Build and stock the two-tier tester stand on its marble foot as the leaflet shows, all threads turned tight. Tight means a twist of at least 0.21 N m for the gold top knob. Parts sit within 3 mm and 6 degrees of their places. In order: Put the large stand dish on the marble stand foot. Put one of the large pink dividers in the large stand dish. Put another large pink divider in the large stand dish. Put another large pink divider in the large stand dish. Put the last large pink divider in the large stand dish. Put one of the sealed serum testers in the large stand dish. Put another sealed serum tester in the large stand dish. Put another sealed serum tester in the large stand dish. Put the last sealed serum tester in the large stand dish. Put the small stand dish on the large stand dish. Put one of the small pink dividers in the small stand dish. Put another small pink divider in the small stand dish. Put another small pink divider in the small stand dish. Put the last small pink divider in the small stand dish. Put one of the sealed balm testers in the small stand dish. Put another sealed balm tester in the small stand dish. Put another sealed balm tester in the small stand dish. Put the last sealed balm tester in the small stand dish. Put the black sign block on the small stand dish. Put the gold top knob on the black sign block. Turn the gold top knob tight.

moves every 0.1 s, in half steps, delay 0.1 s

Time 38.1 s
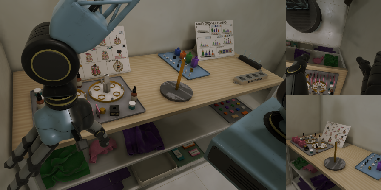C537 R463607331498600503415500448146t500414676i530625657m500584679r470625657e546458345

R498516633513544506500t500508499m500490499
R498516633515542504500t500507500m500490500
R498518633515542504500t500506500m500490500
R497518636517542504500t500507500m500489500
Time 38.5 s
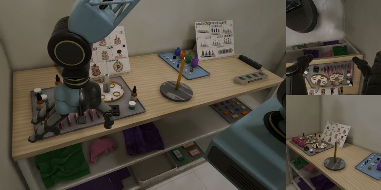C537 R463610358497599512403500476123t500424676i530625657m500570678r470625657e546459348

R497518636516544502500t500507500m500488500
R495516636516544502500t500508499m500488500
R497518636516542500500t500508499m500489500
R495518636516542498500t500509500m500489500
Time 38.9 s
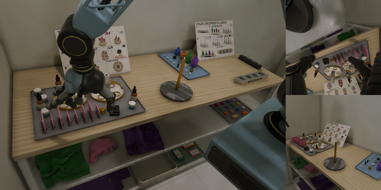C537 R462614387501597523400499508101t500432676i530625657m500557678r470625657e539463351

R494518634516542498500t500509500m500489500
R495518636516544496500t500509500m500488500
R495518636516544496500t500509500m500488500e438560521
R495520636515542494500t500509500m500488500
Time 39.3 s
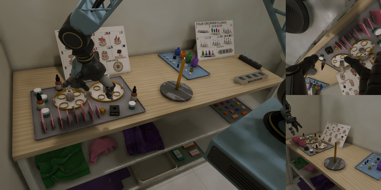C537 R462618415512595530408499538078t500442676i530625657m500543678r470625657e528472356

R494520634515542494500t500510500m500489500
R495518638513542492500t500511500m500495500
R495518638513542492500t500512500m500496500
R493520636513542492500t500512500
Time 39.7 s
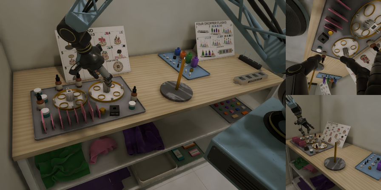C537 R461621444527591533424499565055t500453676i530625657m500531678r470625657e515488365

R494520632511540490500t500512500
R496522616509534491500t500503499i500499500m500495499r500499500
R499526595507528493500t500511497i500497503m500481494r500497503
R498528555506516497500t500502500i500500499m500501500r500500499
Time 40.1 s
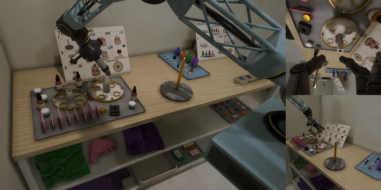C537 R461625471542586529446498584040t500465676i530624657m500528678r470624657e506510382

R499526522502506500500t500503501i500501499m500506502r500501499
R500516502t500501501m500510503
hold
R500500500
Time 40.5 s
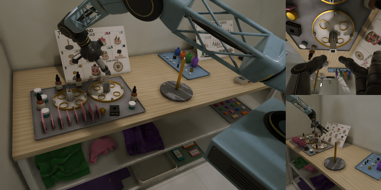C537 R461631478546585527453498588036t500468676i530621660m500527678r470621660e504520388

R500498500
hold
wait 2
R502514500
R502528500500502502500
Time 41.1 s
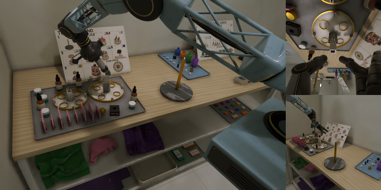C537 R461631478546585527453497588036t500469676i530621660m500528678r470621660e504519388

R502540500
R502540500498500502500
R502534498
R500524500
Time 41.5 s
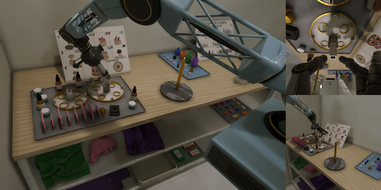C537 R461638478545585526453497588036t500469676i530621660m500528678r470621660e503523389

R500512500
hold
hold
hold
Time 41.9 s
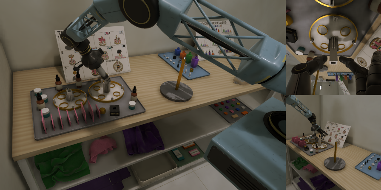C537 R461641478545586526453497588036t500469676i530621660m500528678r470621660e502525390

Rt500501500m500498500
Rt500505500m500495500
Rt500508500m500492500
Rt500510500m500490500
Rt500505500m500499500
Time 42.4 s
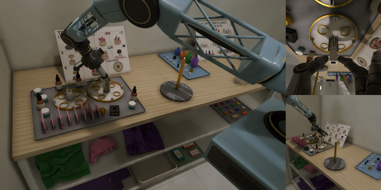C537 R461641478545586526453497588025t500474676i530621660m500522678r470621660e502525390

Rt500506498i500502498m500489496r500502498
Rt500516493i500499501m500472487r500499501
Rt500526487i500495504m500458476r500495504
Rt500527486i500493505m500458475r500493505
Rt500528486i500492506m500457475r500492506
Rt500528487i500492506r500492506
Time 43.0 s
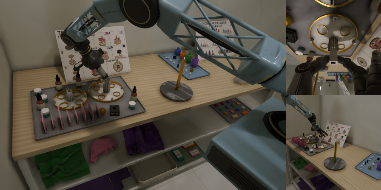C537 R461641478545586526453497588017t500479675i530616664m500519677r470616664e502525390

Ri500492505r500492505
Ri500495504r500495504
hold
Ri500496502r500496502
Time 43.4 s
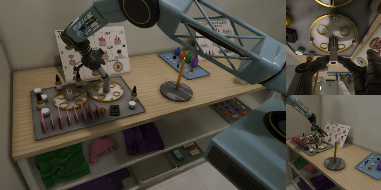C537 R461641478544586526453497588017t500479675i530607671m500519677r470607671e502525390

Ri500498501r500498501
R500496500
Ri500497501r500497501
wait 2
Ri500495502r500495502
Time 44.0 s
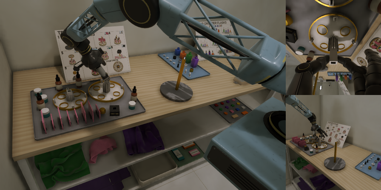C537 R461641478545586526453497588017t500479675i530601674m500519677r470601674e502524390

hold
Ri500495502r500495502
R500496500
R500482500
R500460500
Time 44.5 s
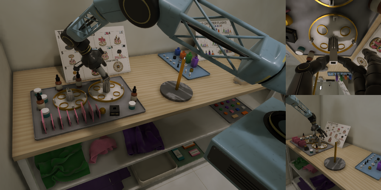C537 R461641478545586526453497588017t500479675i530596676m500519677r470596676e502524390

R502428500
R508402501500502500500
R537394507500514500500
R570402512500526500500
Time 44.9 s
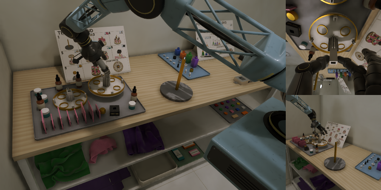C537 R462628478544586526454497589017t500479675i530595676m500519677r470595676e505516388

R598418521500536498500
R608426523500542498500
R612432523500544498500
R616430522500542498500
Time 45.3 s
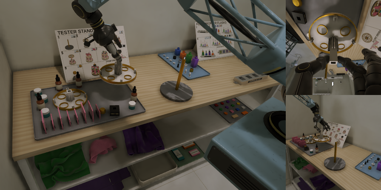C537 R479610481549586516475496597017t500479675i530595676m500519677r470595676e513502390

R616430522498542498500
R614430523498544498500e541460523
R614432525498544498500
R616430522500544498500
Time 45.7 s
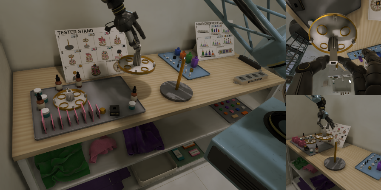C537 R503596485551586500505497600017t500479675i530595676m500519677r470595676e523491394

R618430524500542498500
R616430524498542498500
R614432525498542498500
R616432522498544498500
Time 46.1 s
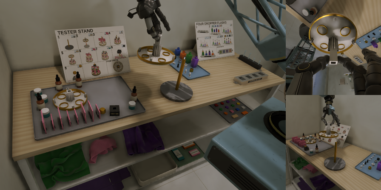C537 R527581489549586485535497594017t500479675i530595676m500519677r470595676e533483399

R616432522498542498500
R614440523498542498500
R604472520500538498500
R589510516500532498500
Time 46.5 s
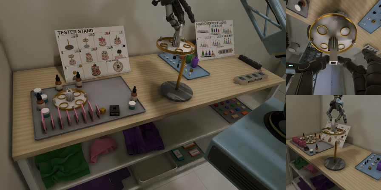C537 R551568493542585470561498579017t500479675i530595676m500519677r470595676e544477405

R556544510498520498500
R527558506
R508552503500502500500
R502534500
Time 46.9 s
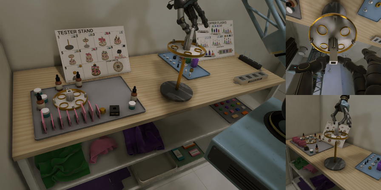C537 R564575495537585462573498568017t500479675i530595676m500519677r470595676e548480412

R500516500502500500500
hold
hold
R500498498
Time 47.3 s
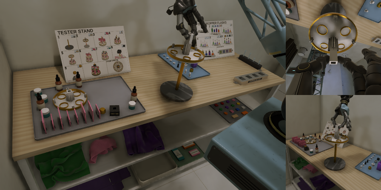C537 R564580495537585463574497568017t500479675i530595676m500519677r470595676e547481413

hold
hold
hold
R500508498e490506497
R502520498502500500500e487508496
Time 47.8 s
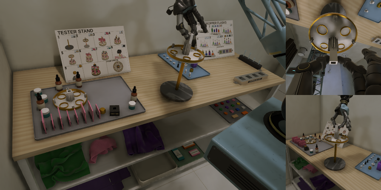C537 R564580495537585463574497568017t500479675i530595676m500519677r470595676e547481412

R500526498e490508499
R502524500e494508503
R502522500e497508505
R500524500e495508505
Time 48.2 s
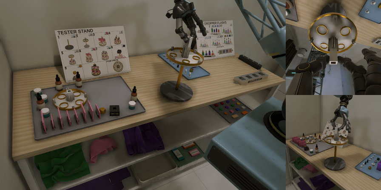C537 R564584495537585464574497568017t500479675i530595676m500519677r470595676e544483413

R500534500e493512507
R500548500
R500562500
R500570500
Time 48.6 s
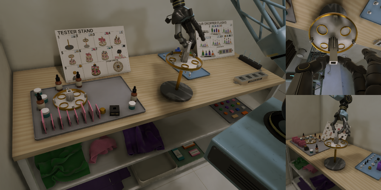C537 R564592495537585464574497568017t500479675i530595676m500519677r470595676e543486415

R500576500
R500576500
R500574500
R500574500502500500500
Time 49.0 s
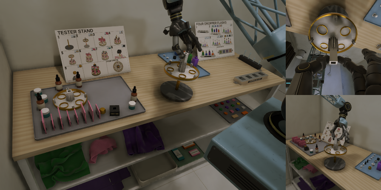C537 R564608495537585463574497568017t500479675i530595676m500519677r470595676e540493419

R500574500
R500576500
R500572500
R500566500
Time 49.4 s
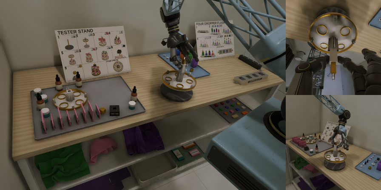C537 R564624495538585463574496568017t500479675i530595676m500519677r470595676e537501424

R500550500
R500532500
R500520500
R500514500
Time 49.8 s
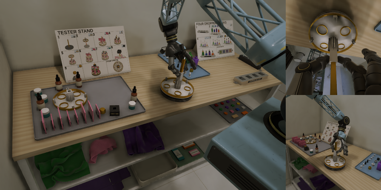C537 R564636495538585464574496568017t500479675i530595676m500519677r470595676e536508427

hold
hold
hold
hold
hold
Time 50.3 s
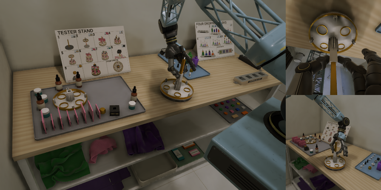C537 R564637495538585464574496568018t500479675i530595676m500519677r470595676e535509428

R500502500t500515494m500477490
Rt500499500m500499500
Rm500500501
Rm500500499
R502502498t500499500m500500499
Rm500500499
Rt500497500m500503500
Rt500496500
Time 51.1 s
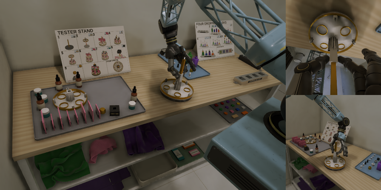C537 R564638495538585464574496568023t500476675i530595676m500522677r470595676e535509428

Rt500497500
Ri500513493m500502500r500513493
R495496505i500517491r500517491
R488488512t500499501i500517490m500502501r500517490
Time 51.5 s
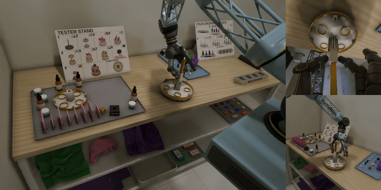C537 R564638495538585464574496568029t500473675i530601673m500525677r470601673e535509428

R480480519i500515490r500515490
R473472524t500499501i500513490r500513490
R473472524i500510492r500510492
R478480519
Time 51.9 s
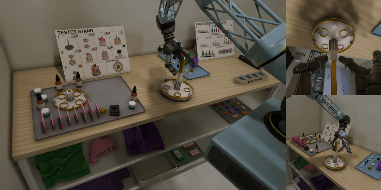C537 R560633499538585464574496568032t500472676i530620661m500526678r470620661e535509428

R489490512
hold
R500500500i500501499r500501499
hold
hold
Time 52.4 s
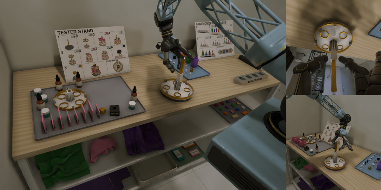C537 R558631501538585464574496568032t500472676i530624657m500526678r470624657e536510429

hold
hold
hold
R500502500
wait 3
R480498499t500504500m500496500
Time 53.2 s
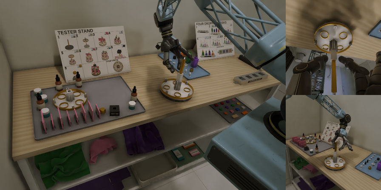C537 R558631501538585464574496568032t500472676i530625657m500526678r470625657e536510429

R453500496t500507500m500493500e480512489
R417502487t500510500m500490500e469518480
R390502477502502502500t500505500m500494500e464518475
R376500465t500505500m500494500
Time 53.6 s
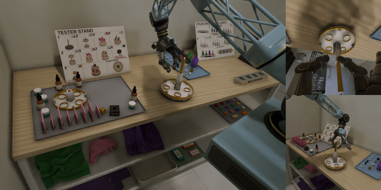C537 R549631500538585464574496568020t500477676i530625657m500520678r470625657e532512427

R376502453505504503500t500507497i500498502m500490496r500498502
R383506440506506503500t500501500i500501500m500498500r500501500
R387506429509506505500t500503499i500500501m500496498r500500501
R392506418511506507500t500507498i500495504m500489496r500495504
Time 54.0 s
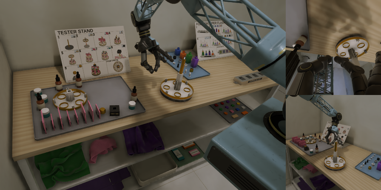C537 R523632491535587466576495565005t500483675i530624657m500512676r470624657e524513418

R397506411511508507500t500499500i500499500m500501500r500499500e461476423
R401508409511510507500t500498501i500502498m500505502r500502498
R403508409511508507500
R401508409513508506500m500504502
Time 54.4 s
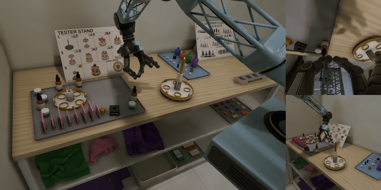C537 R500634474530591471579493561003t500484675i530623658m500511676r470623658e516509403

R401506409513508504500
R401508409511508505500
R401508411511508505500e471502423
R403508410513508504500
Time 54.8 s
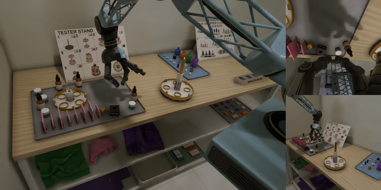C537 R479636455526594478583490555009t500483675i530625656m500515678r470625656e510506387

R400508407513508504500
R401508409513506504500
R405508412511506505500
R417512423509506505500
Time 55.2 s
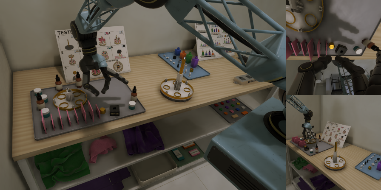C537 R458637436523596485586487549009t500483675i530625656m500515678r470625656e504508371

R433518439509506505500
R461524467
R486524486
R498516498e493512495
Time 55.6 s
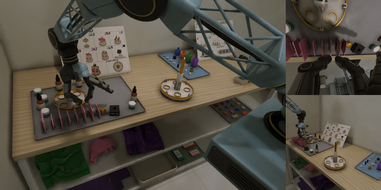C537 R444641423520597491588486545009t500483676i530625656m500515678r470625657e500512361

hold
hold
hold
hold
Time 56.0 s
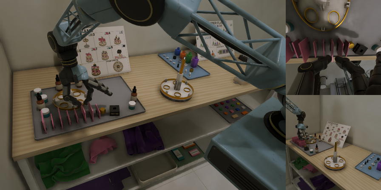C537 R443643423520598490588487546009t500483676i530625656m500515678r470625657e499514361

hold
hold
R501510504502500500500
R501520506
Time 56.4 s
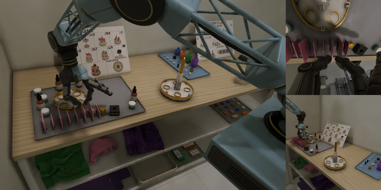C537 R443643423520598490588487545009t500483676i530625656m500515678r470625657e499514361

R501528504502498500500
R500526502
R498522498
R498516498
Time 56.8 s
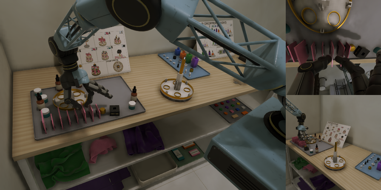C537 R443649424520598492588486546009t500483676i530625656m500515678r470625657e498517361

R498508498
hold
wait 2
Rt500503500m500496500
Rt500504500m500495500
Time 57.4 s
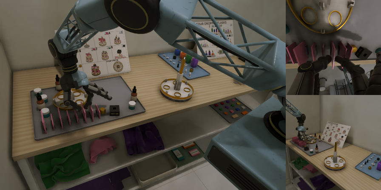C537 R443650424520598492588486546009t500483676i530625656m500515678r470625657e497519361

Rm500494500
Rt500504501m500494500
Rt500501500m500497499
Rt500505497i500496504m500491495r500496504
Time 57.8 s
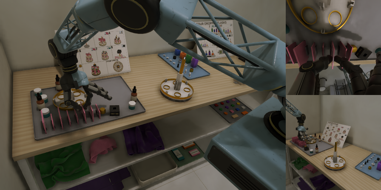C537 R443650424520598492588486546001t500486676i530625656m500510679r470625657e497519361

Rt500509495i500493506m500485492r500493506
Rt500511495i500493506m500483492r500493506
Ri500492506r500492506
R500490500i500492506r500492506
